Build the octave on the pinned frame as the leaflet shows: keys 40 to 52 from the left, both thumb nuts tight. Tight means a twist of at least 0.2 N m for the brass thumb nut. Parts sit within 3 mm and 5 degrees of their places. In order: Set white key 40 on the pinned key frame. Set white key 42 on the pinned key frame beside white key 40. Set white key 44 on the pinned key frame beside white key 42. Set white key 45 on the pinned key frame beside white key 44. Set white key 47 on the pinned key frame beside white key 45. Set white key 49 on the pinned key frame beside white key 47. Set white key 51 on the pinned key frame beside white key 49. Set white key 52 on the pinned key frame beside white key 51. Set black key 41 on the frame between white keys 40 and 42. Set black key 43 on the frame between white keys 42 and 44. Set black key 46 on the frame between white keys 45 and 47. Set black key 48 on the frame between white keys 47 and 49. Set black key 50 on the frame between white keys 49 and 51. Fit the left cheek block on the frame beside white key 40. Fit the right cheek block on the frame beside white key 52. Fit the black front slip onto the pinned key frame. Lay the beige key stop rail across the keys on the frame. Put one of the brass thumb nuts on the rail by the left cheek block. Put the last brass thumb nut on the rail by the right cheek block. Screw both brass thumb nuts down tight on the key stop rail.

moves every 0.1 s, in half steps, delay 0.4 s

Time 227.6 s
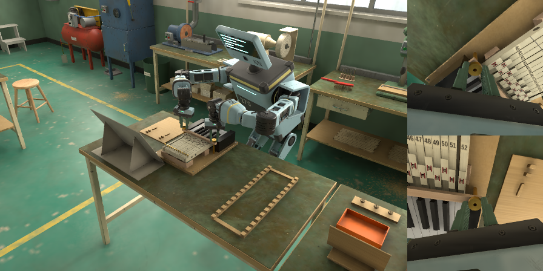C530 R476733673500600501407500536024e469682749 L520733636501600499400501503025e577676585

hold
hold
R500500500500520502500 L500500500500518500500
R500500500500536502500 L500500500500534500500
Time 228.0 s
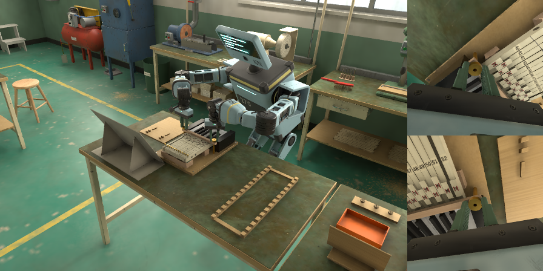C530 R476733672501600500427500568025e469682749 L520733636501600499400501503025e577676585

R500500500500542500500 L500500500500542500500
R500500500500540500500 L500500500500540500500
R500500500500526500500 L500500500500528500500
hold
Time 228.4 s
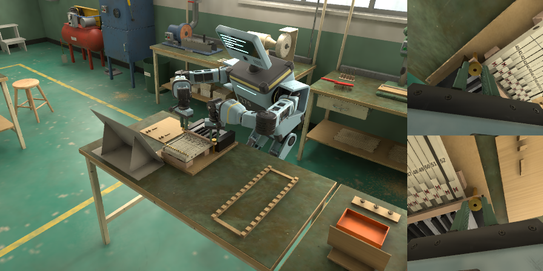C530 R476733672500600500431500573025e469682749 L520733636501600499400501507025e577676585

hold
R500500500500530500500 L500500500500530500500
R500500500500560500500 L500500500500560500500
R500500500500572500500 L500500500500572500500
